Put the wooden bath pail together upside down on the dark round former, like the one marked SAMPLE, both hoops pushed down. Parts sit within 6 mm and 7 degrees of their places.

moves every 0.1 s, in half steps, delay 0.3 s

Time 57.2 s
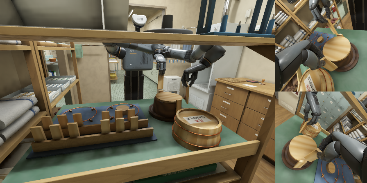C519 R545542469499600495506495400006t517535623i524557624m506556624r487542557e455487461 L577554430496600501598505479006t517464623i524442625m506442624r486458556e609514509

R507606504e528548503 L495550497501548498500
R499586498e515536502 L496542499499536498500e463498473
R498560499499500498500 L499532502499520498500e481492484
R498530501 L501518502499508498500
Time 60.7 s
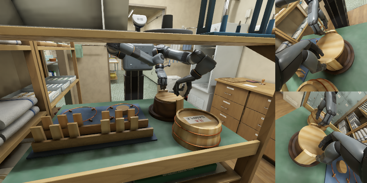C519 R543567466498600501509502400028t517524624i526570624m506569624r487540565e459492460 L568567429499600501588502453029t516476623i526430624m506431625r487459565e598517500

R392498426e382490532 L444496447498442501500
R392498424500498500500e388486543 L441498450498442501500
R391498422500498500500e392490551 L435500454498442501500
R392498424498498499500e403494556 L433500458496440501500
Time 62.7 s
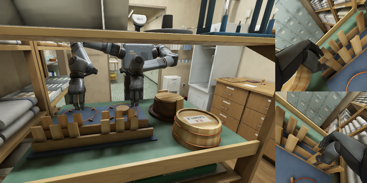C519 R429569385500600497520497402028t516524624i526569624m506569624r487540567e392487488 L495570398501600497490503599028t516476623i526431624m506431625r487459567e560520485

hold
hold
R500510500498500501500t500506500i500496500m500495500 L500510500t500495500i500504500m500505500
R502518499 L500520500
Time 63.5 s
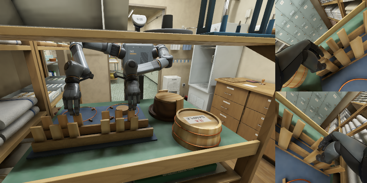C519 R425575383500600496521496402021t517528624i525566625m506565624r487540567e393489486 L492575397501600497479504598022t517473623i525433624m506434625r487459567e553523486

Rt500505500i500495500m500495500 Lt500496500i500505500m500506500
R500500500t500505500i500495500m500495500 Lt500496500i500505500m500505500
Rt500500499i500495500m500499500 Lt500496500i500505500m500506500
Rt501504499i500499500m500498499 L500500500t500501500i500505500m500501499
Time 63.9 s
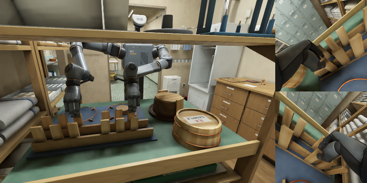C519 R426577383500600495522496403011t517533624i525561625m506560624r487540567e393490485 L492578397502600497479504598013t517469623i525438625m506440625r487459567e553524486

Rt501511497i500497499m500496498r500500498 Lt501496499i500501500m500503499
R500498500t502517495i500495498m500493497r500500497 L500498500t501489497i500503498m500504497r500500498
R501480502t502517494i499493497m500492496 L500478500t502483494i500505497m500507496r500500497
R501458504500498500500t502517494i499491496m500491496r500500497 L504454501500502500500t502483494i499507497m500508496
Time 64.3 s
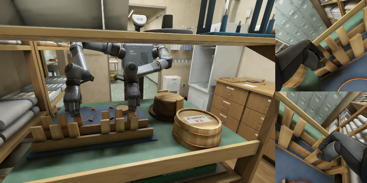C519 R426577383499600495522496403008t516533624i524558625m506558625r487540567e393490485 L492578397501600497479504598008t517468624i524442625m506444626r487459567e553524486

R503434518500482500500r500500497 L525432508500508500500r500500497
R513426538500464500500i499491497 L554426514500518500500t501485495r500500497e583470500
R535446567500450500500r500500497 L591448523500528500500i499508497e620480515
R560476589502442499500 L620480527501534502500r500500497e643496537
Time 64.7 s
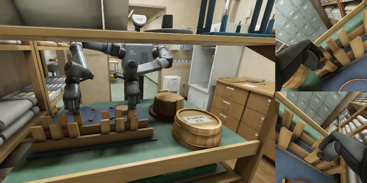C519 R425575383499600496522496403006t517536623i525558625m506558625r487541564e393489487 L492575397501600497479504598006t517465623i524442624m506444625r487459564e554522486

R585494582502440499500 L635500531501540502500e643502552
R606498562502440499500r500501497 L635500531500548500500e635494567
R618500544502438499500 L635502529502554499500r500499497e621486577
R620502537502438499500 L633502530502558501500e599478572
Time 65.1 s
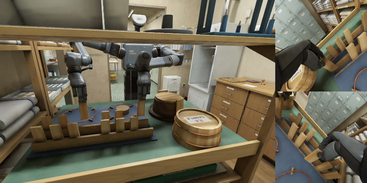C519 R432563396501600496553496415005t517536623i524558625m506557625r487541560e387483496 L509563402501600496498504600005t517465623i524442624m506444625r487459561e577519489

R622502535502440499500 L626502529502560501500e579472567
R623500532502440499500r500501499 L620500529500562500500
R623500531502440499500 L611498527500564500500r500499499
R623502531502440499500e564518432 L606500529502564499500
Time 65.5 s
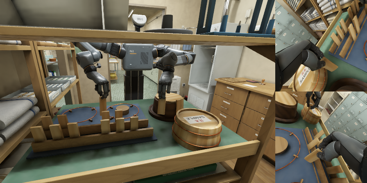C519 R456562407502600497585496447005t517536623i524558625m506557625r487542557e391483491 L538563408499600497535504593005t517465623i524442624m506444625r487459558e603516504

R620502529500440500500e573516434 L597500529502564499500
R620500529500440500500e582522436 L591502535502564501500
R621500531500440500500e589528440 L581502544502564501500
R621500531500440500500e601530445 L572500551501564502500
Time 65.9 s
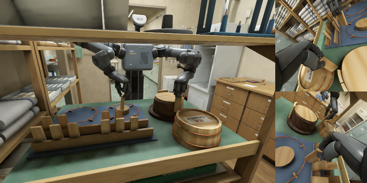C519 R482563414503600499599497489005t517536623i524558625m506557625r486542556e402487478 L562563415498600497574503568005t517465623i524442624m506444625r486458556e613512514

R621500531500442500500e611532453 L556500559502564499500
R618500530500444500500e620532463 L541504567502564499500
R606510529500448500500e621536473 L521510569502564499500
R588522527500452500500e613534488 L504522565504562499500
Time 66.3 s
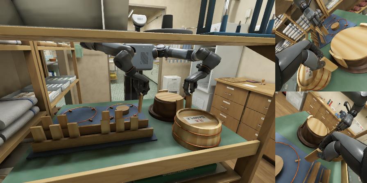C519 R508563420503600500594497534005t517536623i524558625m506557625r486542556e421492465 L579563423496600498596504527005t517465623i524442624m506444625r486457556e613513515

R558534523500466500500 L492532546504550499500
R529534515498482499500 L486538523502532499500
R506522507 L488526510502516499500
R499508502500498500500
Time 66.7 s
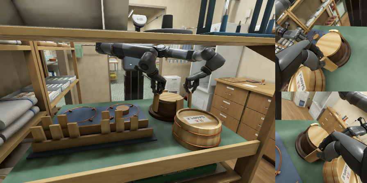C519 R531565427502600502573497568005t517536623i524558625m506557625r486542556e447499459 L585565438496600500598503481005t517465623i524442624m506444625r486457556e614514516

Rt501516495
hold
hold
hold
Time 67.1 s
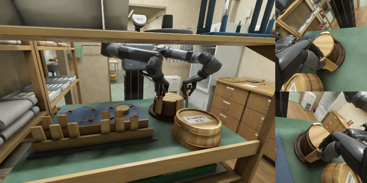C519 R535570428502600502567498574005t517536624i524558625m506557625r486542556e452503459 L582570441497600502594504466005t517465623i524442624m506444625r486457556e613516515

R504504507498498501500 L491508505500504500500
R508510514496496501500 L486514510498508499500
R511512518496496501500 L485516512498508499500
R512512515 L486514510498506499500
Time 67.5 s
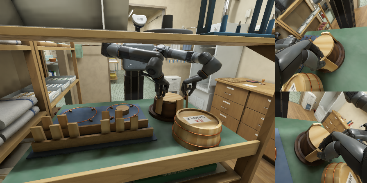C519 R535570429502600502567498574005t516535624i524558625m506557625r486542556e452503459 L583570441497600502594504466005t517465623i524442624m506444625r486457556e613516515

R509512510498498499500 L487514506
R504512505 L492512500500504500500
R504510505 L494510500
R506508507 L496506501
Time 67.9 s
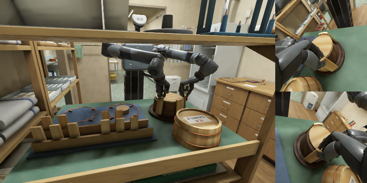C519 R537573431501600499566500576006t516535624i524558625m506557625r486542556e453503459 L580574443498600500592502461005t517465623i524442624m506444625r486457556e613518515

hold
hold
hold
hold
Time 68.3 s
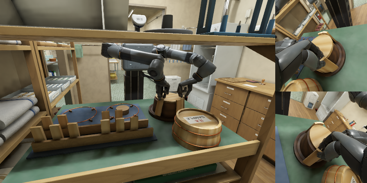C519 R537574432501600498565500576006t516535624i524558625m506557625r486542556e453504459 L578575443498600500591502459005t517465623i524442624m506444625r486457556e612518515

R502502499507500496500 L502504499501496502500
R499500496511500493500 L502502501501494502500
R498498494512498490500 L504498501501492502500
R496496493512498490500 L504496501501492504500
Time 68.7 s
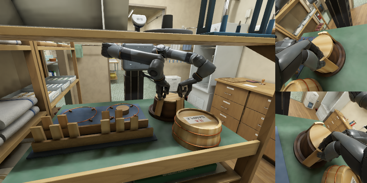C519 R538574432501600498565501576006t516535624i524558625m506557625r486542556e453504459 L578575443498600500591502459005t517465623i524442624m506444625r486457556e612518515

R495494491512498490500 L503496503501492504500
R493492491512498490500 L501494504501490502500
R493494491512500490500 L501494502501490502500
R493494491510500491500 L501496502499492502500
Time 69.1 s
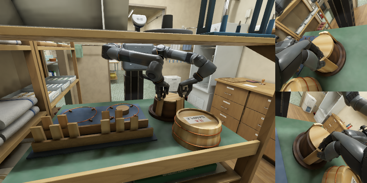C519 R537574431507600506564491576006t516535624i524558625m506557625r486542556e453507459 L578575443496600501593504464005t517465623i524442624m506444625r486457556e613518516

hold
L501498502501500502500
R501500502502500499500
hold
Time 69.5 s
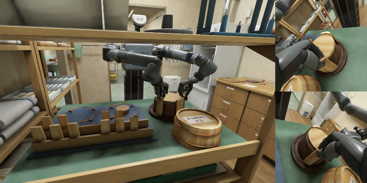C519 R536573429514598514563481575006t516536624i524558625m506557625r486542556e454510459 L578574444494600500595505470005t517465623i524442624m506444625r486457556e615518519

hold
R501502502498500501500e500488500 L494504500499500496500
R501504504495500504500e501490498 L492508500498498492500
R503504503493500504500e499494498 L492508502498500494500
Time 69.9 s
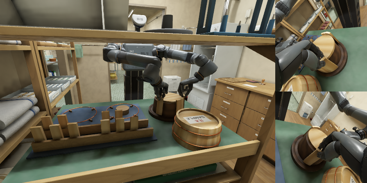C519 R536573429514598515563479575006t516536624i524558625m506557625r486542556e454511459 L578574444493600501595506471005t517465623i524442624m506444625r486457556e615518519

R501504504493500504500 L494506500499502498500
R501502502 L495502497500506500500
R501504502498500501500 L496500495500508500500
R501504502 L498500492500508500500
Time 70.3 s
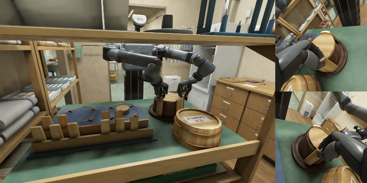C519 R536574429512599512563483576006t516536624i524558625m506557625r486542556e454509459 L577575444497600500596503471005t516465623i524442624m506444625r486457556e615518519

L498500494500506500500
R500502500 L497500497500506500500
R501502502 L499500496500506500500
hold
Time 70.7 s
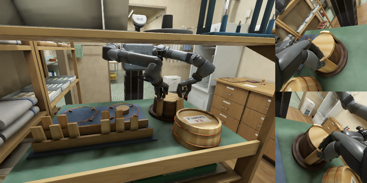C519 R536574430511599510563486576006t516536624i524558625m506557625r486542556e454509459 L577575443497600500594503466005t517465623i524442624m506444625r486457556e613519516

R500500500
Rt503516495
hold
Rt502512496i499493498m500493497 Lt501489496i500506498m500506497
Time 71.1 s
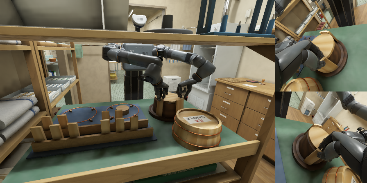C519 R536575430511599510563486576006t516536624i524558625m506557625r486542556e454509459 L576576442497600500593503463005t517465623i524442624m506444625r486457556e612519515

R501502502t500504499i500498499m500498499 L500500500t500496499i500502499m500502499
Rt500499500i500501500m500501500 L500502500t500501500i500499500m500499500
Rt500499500i500501500m500501500 Lt500501500i500498500
Rt500498500i500502500m500502500 Lt500501500i500498500m500498500
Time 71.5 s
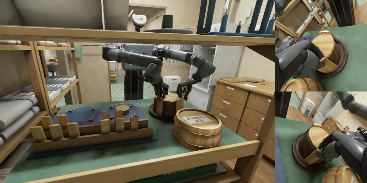C519 R536575430511599510563486576006t517535624i524558625m506557625r486542556e454509459 L576576442497600500593503463006t516465623i524442624m506444625r486457556e612519515

R500498500t500498500i500502500m500502500 L498500501t500502500i500497500m500497500
R499494498t500495500i501505500m500506500r500499502 L498498501t500505500i501494500m500492500r500501502
R496474501499502502500t500491500i501509500m500509500r500499505 L500496500t500509500i501489501m500486500r500501505
R489456507497506503500r500500506 L500494500t500506500i501492501m500490500r500502507
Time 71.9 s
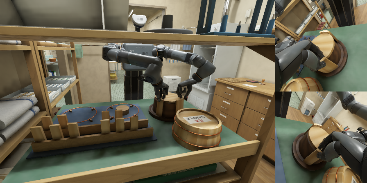C519 R536575430511599510563486576010t516533624i525560625m506559625r486542556e454509459 L576576442497600500593503463009t516468623i525441624m506443625r486457556e612519515

R468460526493516506500m500505499r500499505e427454497 L501492502m500495500r500502506
R442474545492528508500r500499505e390438508 L499492502r500501505
R427482558491540513500t501500500r500499504 L498492501r500500504
R423488567490552517500 L498490501
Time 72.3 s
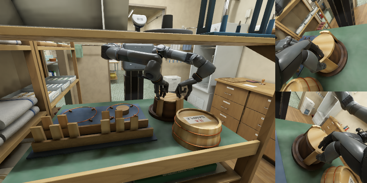C519 R536570430510599508565487575025t516526624i525568625m506568625r487542561e451506459 L576575442497600500593503463027t516475623i525432625m506431625r487459561e612519515

R440492575489558522500r500500502 L500488500
R472496580493560521500e461408538 L502490501
R504496576497560518500e506408529 L504490501
R529498560499558513500e545410521 L504492499
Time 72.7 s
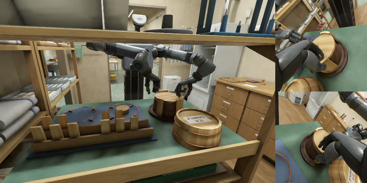C519 R521566440501600499585500553029t517524624i526569625m506569624r487541566e426491463 L576573442497600500593503463028t516475623i526431625m506431625r487460566e612518515

R542500547501556510500e571416516 L504492499
R545502535502556508500e569444510 L503492497
R546502531504556505500e542494493 L504490499
R547502527502558501500e523528479 L504490499
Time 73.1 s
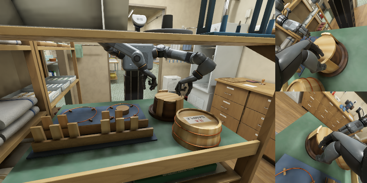C519 R519565455487599497598513512029t517524624i526569625m506569624r487541567e426471469 L576571442497600500593503463028t516475623i526431625m506431625r487460567e612518515

R546500525499562496500 L503490497
R546500525498566492500 L503490497
R546500525495566489500 L504490499
R544504525490566488500e553530483 L504492499
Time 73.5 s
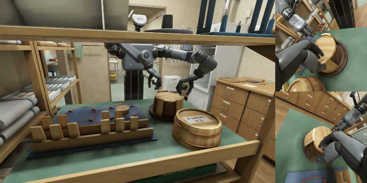C519 R529565463483598505594518471029t517524624i526570625m506569624r487541567e436467469 L578569441497600500593503463028t516475623i526431625m506431625r487460567e613517515

R542506526488566487500e567522488 L504494499
R535512521489558489500 L502494499
R523520514490546492500 L502496499
R510518508492528494500
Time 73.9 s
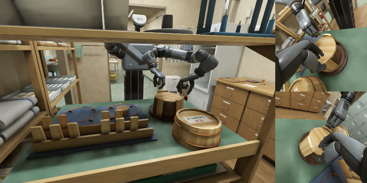C519 R539566468493600507570510430029t517524624i526570625m506569624r487541567e445474464 L578567441497600500593503463028t516475623i526431625m506431625r487460567e613516515

R503508503495512497500 L500498500
L498498501
hold
R500500500t500502499i500498499
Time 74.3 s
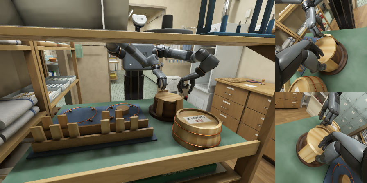C519 R545569471501600500543500410029t517524624i526570625m506569624r487541567e458479463 L579567441497600500593503463028t516475623i526431625m506431625r487460567e613516514

R500508500501502502500t500506499i499494499m500495500
R502518499501504502500t500506500i499495500
R502522501501504502500t500504500
R500522500500504500500t500503500i500496500m500495500
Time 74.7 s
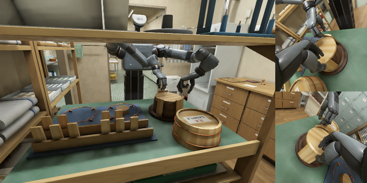C519 R545569471501600499542499409028t517525624i526569625m506569624r487541567e458479463 L579566441497600500593503463028t516475623i526431625m506431625r487460567e613515514

R498518501t500504500i500495500m500495500
Ri500495500m500495500
Rt500504500i500495500m500495500
R500500500t500504500i500495500m500495500
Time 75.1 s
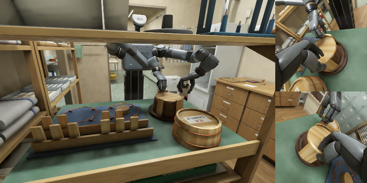C519 R545573471500600500539500408017t517530623i525564625m506564624r487541567e461482463 L579566441497600500593503463028t516475623i526431625m506431625r487460567e613516514

Rt499500500i499495500m500495500
Rt500504499i500498499m500499499
Rt501511497i500496498m500497498r500500497
Rt502517494i500495497m500495497
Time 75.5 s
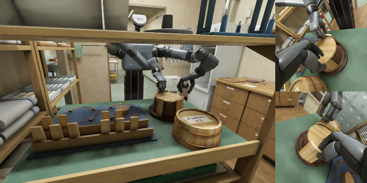C519 R545574471501600500539500408008t517533624i524558625m506558625r487541567e461483462 L579566441497600500593503463028t516475623i526431625m506431625r487460567e613516514

R496498499498498501500i499493497r500500497
R492494500496494499500t502516494i499492497m500492496r500500497
R487494497493492498500t502515495i499491497r500500497e488488501
R484496496491490498500r500500497
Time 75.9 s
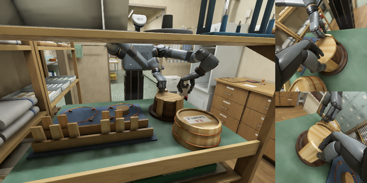C519 R545575471500600500539500408006t517535623i524558625m506558625r487541565e461483462 L579566441497600500593503463028t516475623i526431625m506431625r487460567e613516514

R486498495494490500500m500493497r500500497
hold
Rr500501497
hold
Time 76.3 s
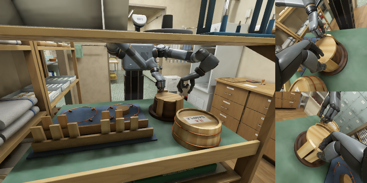C519 R543574470501600495544495410006t517535623i524557624m506557624r487541561e459481463 L579566441497600500593503463028t516475623i526431625m506431625r487460567e613515514

hold
R501502502r500501499
R500504500502500499500
R502506499504500499500
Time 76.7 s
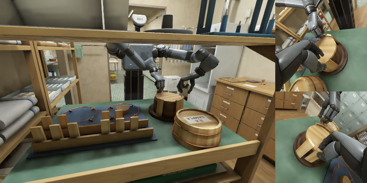C519 R542574470501600494546494411006t517535623i524557624m506557624r487542558e458481463 L579566441497600500593503463028t516475623i526431625m506431625r487460567e613515514

R502508499504498499500
hold
hold
Rt502514495i499492497
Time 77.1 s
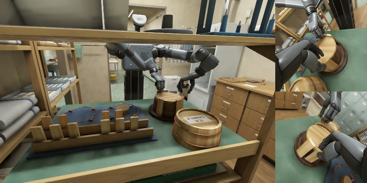C519 R542574470502600495546495411006t517535623i524557624m506557624r486542557e457481462 L579566441497600500593503463028t516475623i526431625m506431625r487460567e613515514

R500502500t501507498i500496499m500497499
Rt500499500i500500499m500501500
Ri500501500
Rt500499500i500502500m500502500
Rt500499500i500503500m500503500
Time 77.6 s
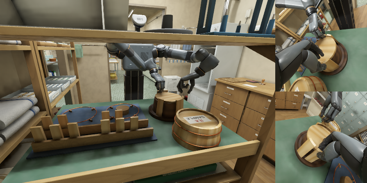C519 R543575470502600496547496412006t517535623i524557624m506558624r486542557e457482462 L579566441497600500593503463028t516475623i526431625m506431625r487460567e613515514

R500496500t500497500i500504500m500504500
R504480501500504500500t500491499i501512500m500511500r500499504
R511466501502512501500t500492500m500509500r500498506
R522472504502524501500i501507500m500506500r500498507e532484510
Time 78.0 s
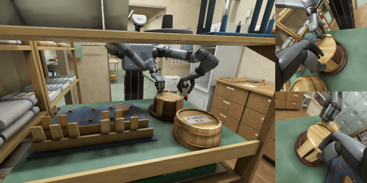C519 R542575470502600496547496412010t517533624i525558624m506559624r486542557e457482462 L579566441497600500593503463028t516475623i526431625m506431625r487460567e613515514

R531488506503532503500r500499505e555498512
R537498506503538503500r500500504e563508512
R537500506505538503500
R533498506504536501500
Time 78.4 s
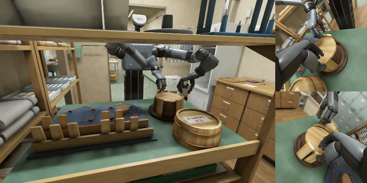C519 R545570471501600498538497408028t517525623i526570624m506569624r487540562e460479463 L578566441497600500593503463028t516475623i526431625m506431625r487460567e613516514

R526498505504530501500
R516498504502518499500
R507500502500506500500
R500500500
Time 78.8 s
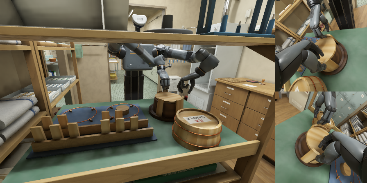C519 R552570472499600501515501401029t517524624i526570624m506569624r487540566e472482466 L579566441497600500593503463028t516475623i526431625m506431625r487460567e613515514

hold
hold
hold
R500508500t500505500i500497500m500496500
